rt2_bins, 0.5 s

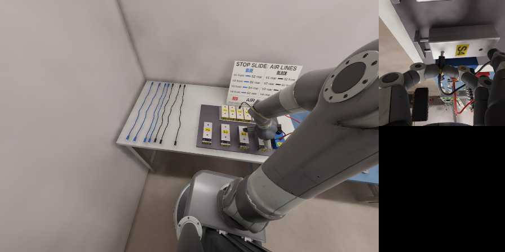R 421 -195 900, 5 -53 -85, 100 -1 7, 5, tips 0 -17 159, 30 94 176, 0 11 161, -30 95 176. Base. Head 13 57. Camera 8 172 1546, 53 12 -84, 22 -98 0

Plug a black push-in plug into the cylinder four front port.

0 129 134 129 173 132 131 255 128 132 125 128 128 128 128 122 122 128 128 128 128 128 128 128 128
